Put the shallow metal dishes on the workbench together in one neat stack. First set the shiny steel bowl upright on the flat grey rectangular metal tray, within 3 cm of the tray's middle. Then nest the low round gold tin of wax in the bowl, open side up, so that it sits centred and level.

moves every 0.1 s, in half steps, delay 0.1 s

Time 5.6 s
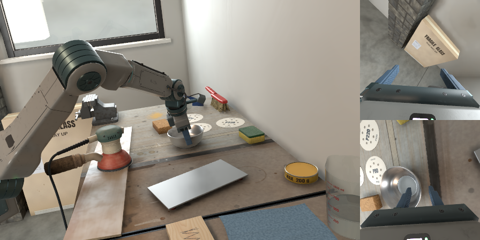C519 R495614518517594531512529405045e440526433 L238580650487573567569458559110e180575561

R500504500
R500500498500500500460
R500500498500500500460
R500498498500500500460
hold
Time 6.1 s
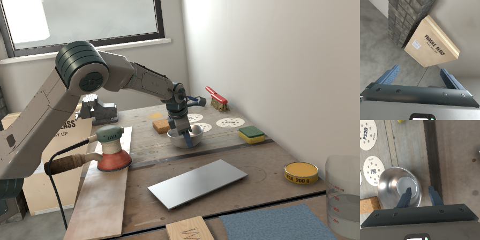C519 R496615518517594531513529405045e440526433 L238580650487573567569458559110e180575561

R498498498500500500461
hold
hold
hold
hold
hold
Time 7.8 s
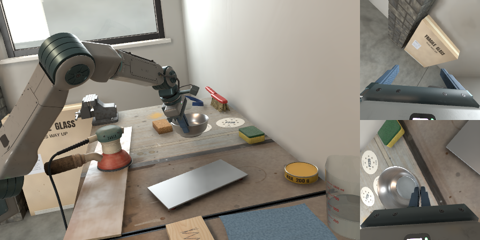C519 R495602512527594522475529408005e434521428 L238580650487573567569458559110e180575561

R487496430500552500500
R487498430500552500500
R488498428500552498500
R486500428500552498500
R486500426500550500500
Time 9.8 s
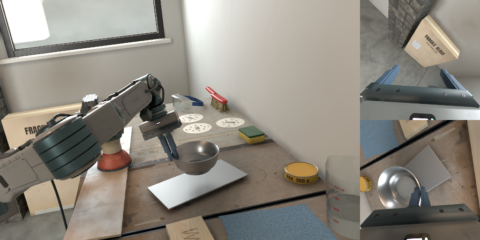C519 R484603459527594478404529505005e441555385 L238580650487573567569458559110e180574561

hold
hold
hold
R498498498500500498500
hold
hold
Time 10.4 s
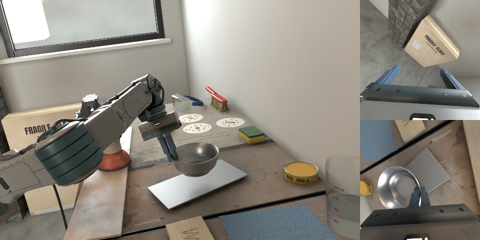C519 R484603458527594477405529507005e442558384 L238580650487573567569458559110e180574561

R500512496
R500526496
R500536496
R502536496
R502532496
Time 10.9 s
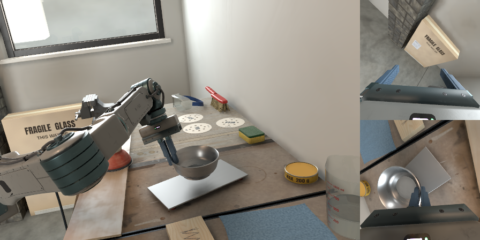C519 R484606458527594477405529507005e444564384 L238580650487573567569458559110e180574561

R500526498500502500527
R498516498
R498508498
hold
hold
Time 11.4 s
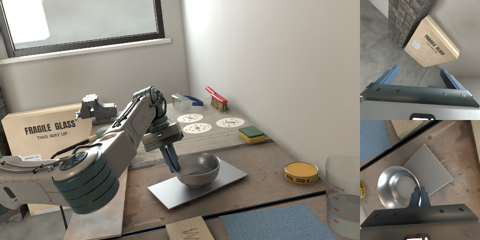C519 R485612457527594477405529508005e447572383 L238580650487573567569458559110e180574561

hold
R498494498
R494476503500498500500
R487452509498496500508
R484430514494484499500
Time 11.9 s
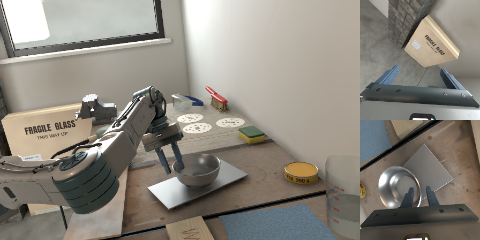C519 R484611457527594477405529508032e446571383 L238580650487573567569458559110e180574561

R490420517490472499507
R517432512488460499500
R550454503486456499508
R581476495486452499500
R600488491486452499507
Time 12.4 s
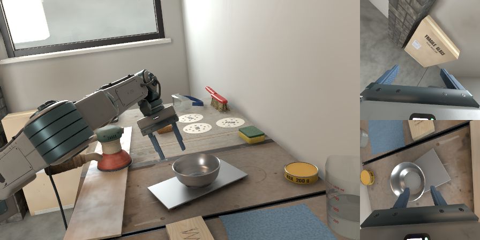C519 R487598460533592477406530485055e438547388 L237581650487573567569458560110e180574561

R608492489486452499500
R608494489484452496508
R608494487484452496500
R610494488484452496507
R610494488484452496500
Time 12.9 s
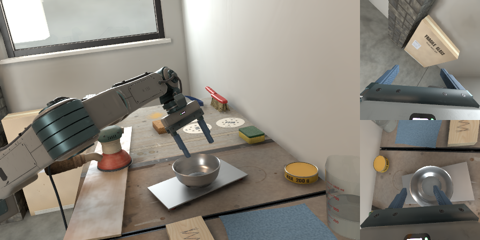C519 R508597459541589480416527452077e441548391 L238580650487573567569458559110e180574561

R612494488484452496507
R610494490484452496500
R610494490484452496508
R608496489484452496500
R608496489486452497507
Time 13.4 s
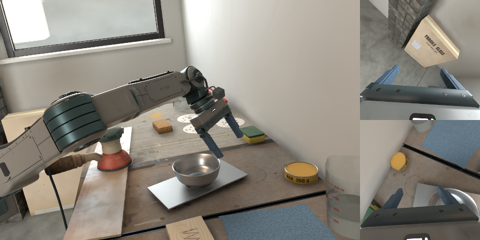C519 R528596457547587484434522428092e443546397 L238580650487573567569458559110e180575561

R610496490486452497500
R610494492486452497511
R608496491484452496500
R608500491484450496500
R603508493484450496500
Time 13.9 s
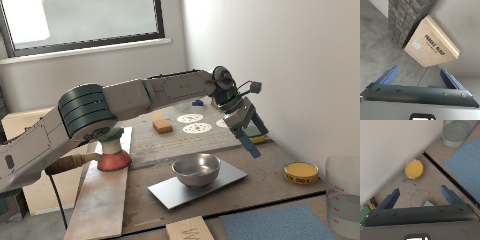C519 R551596455552585493465514407110e448545410 L238580650487573567569458559110e180575561

R601520493484452496500
R595530492486454497500
R589540493486456497500
R575538494488462497500
R557532496490468497500
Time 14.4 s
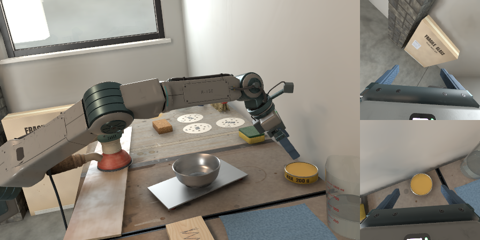C519 R570602454554584501496504400110e456551425 L238580650487573567569458559110e180575561

R534518498
hold
hold
hold
R498498498
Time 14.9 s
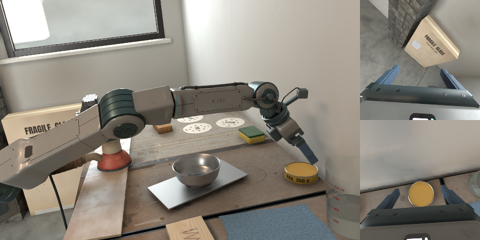C519 R576605454555584504507501400110e458555430 L238580650487573567569458559110e180575561

hold
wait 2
R496496496
hold
R496496496
hold
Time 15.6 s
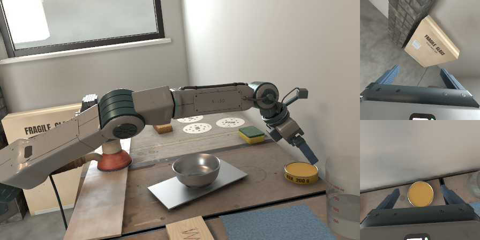C519 R576605454555583504507501400110e458555430 L238580650487573567569458559110e180575561

hold
hold
R498516500
R498536502500498500500
R498554502
R498560502
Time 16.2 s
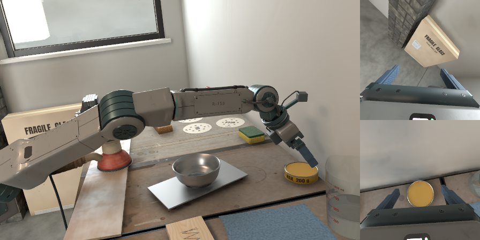C519 R576608454555583505508500400110e458556429 L238580650487573567569458559110e180575561

R498554502
R496542500
R496524500
R496512498498500500500
hold
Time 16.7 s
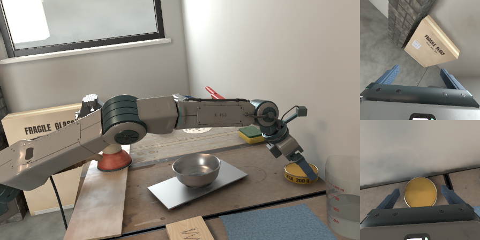C519 R576618454555584505508500400110e460559428 L238580650487573567569458559110e180575561

R498498498500500500460
R498498500500500500460
R498496500500500500460
R498496500500500500460
R498496500500500500490
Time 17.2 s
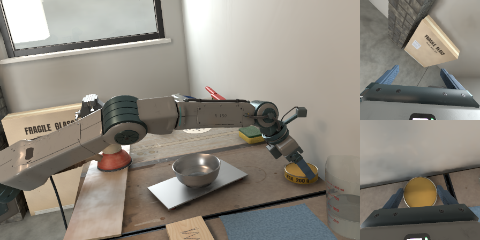C519 R576618454555584504508500400089e460559428 L238580650487573567569458559110e180575561

R498496500500500500490
R498492498500500500490
R498472498500502500500
R498444498500504500500
R494408497500512498500
R482382498500520500500
R450384499500526500500
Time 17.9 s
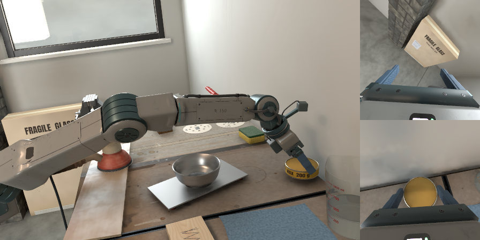C519 R576610454555584502505500400089e458555430 L238580650487573567569458559110e180575561

R411402501500530500500
R379436499500532500500
R361460499500530498500
R353480502500530498500
R350492506500528498500
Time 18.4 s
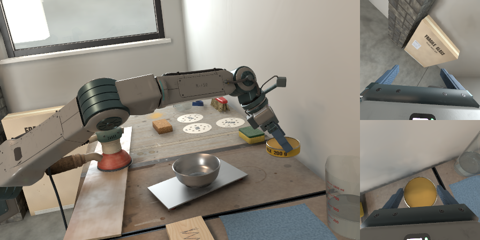C519 R558595454554584491484500401089e449544411 L238580650487573567569458559110e180575561

R349498506500528500500
R349500506500526500500
R347500506500526500500
R347500504500526500500
R349502504500526500500
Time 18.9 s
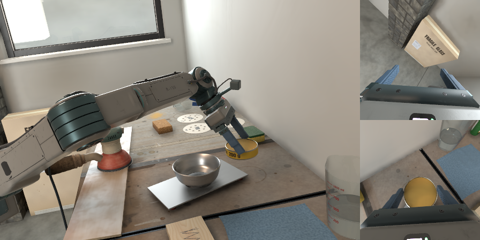C519 R531595455552583482468500405089e444548396 L238580650487573567569458560110e180574561

R355502503500526500500
R375502503500522502500
R401502501500518502500
R436502499
hold
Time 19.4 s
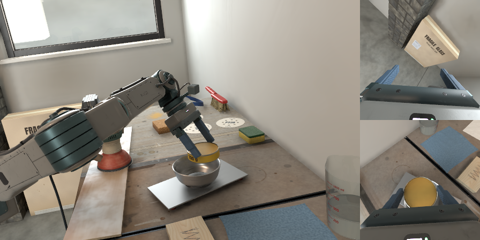C519 R504596456549583474453500412089e441553387 L238580650487573567569458560110e180574561

R484500498
hold
hold
hold
hold
hold
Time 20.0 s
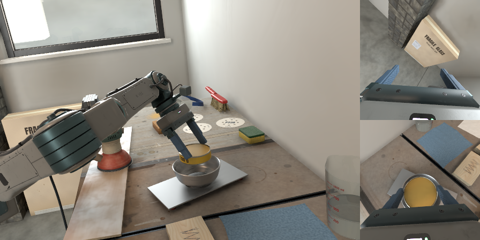C519 R501596456548584473451500413089e441553387 L238580650487573567569458559110e180574561

R498498500
hold
hold
R498496500
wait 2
R498514498
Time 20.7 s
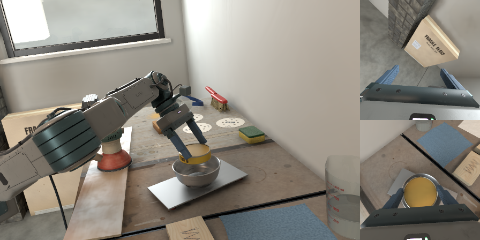C519 R501596456548584473451500413089e441552387 L238580650487573567569458559110e180574561

R498534498
R500556496
R500566496
R500560496
R498548498
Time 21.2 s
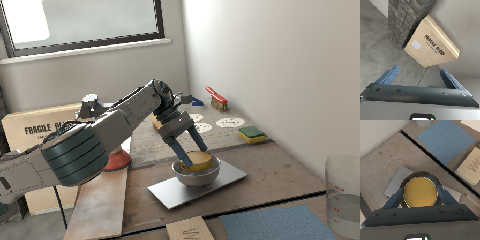C519 R501603456548584473451500413089e444561386 L238580650487573567569458559110e180574561

R498534498
R496524498
R496514498
R498506498
hold
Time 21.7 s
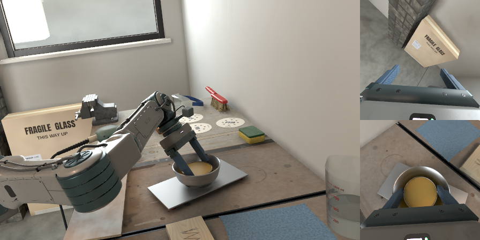C519 R501611456548584473451500413089e448573385 L238580650487573567569458559110e180574561

hold
R498498498500500500510
R498498498500500500503
R498496498
R498482498
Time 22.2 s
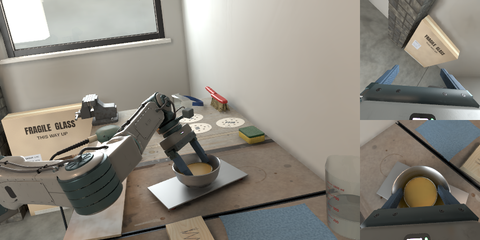C519 R501612456548584473451500413096e448574385 L238580650487573567569458559110e180574561

R498462498500500500490
R498430498500500500503
R498404498500500500524
R498382498
R498372500
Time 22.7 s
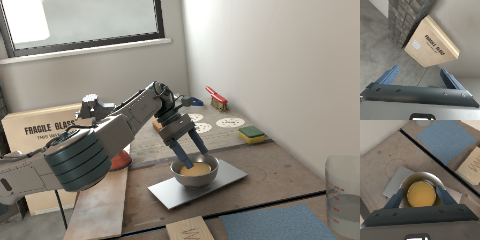C519 R502601455548584473451499413086e444562386 L238580650487573567569458559110e180574561

R498384500
R498406500
R498440500
hold
hold
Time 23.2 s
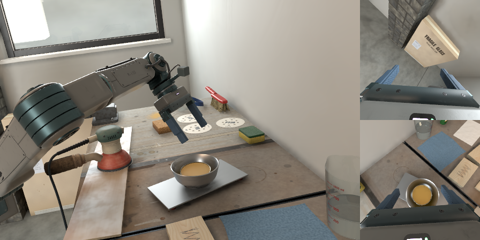C519 R501582456548584473451500413110e435540390 L238580650487573567569458559110e180574561

hold
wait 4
R500498496
hold
hold
hold
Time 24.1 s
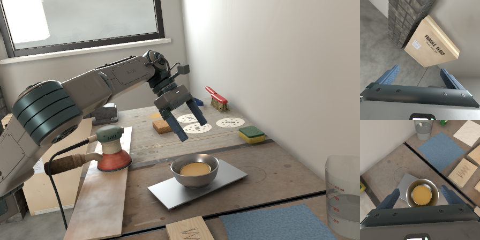C519 R502582456548584473451500413110e434539390 L238580650487573567569458559110e180574561

hold
hold
hold
hold
hold
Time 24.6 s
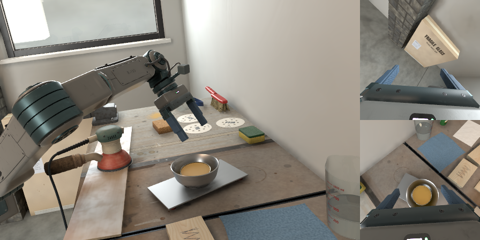C519 R502582456548584473451500413110e434539390 L238580650487573567569458559110e180574561

hold
hold
hold
hold
hold
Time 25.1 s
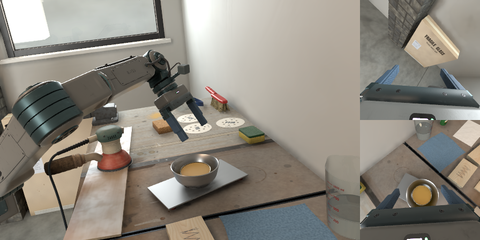C519 R502582456548584473451500413110e434539390 L238580650487573567569458559110e180574561

done
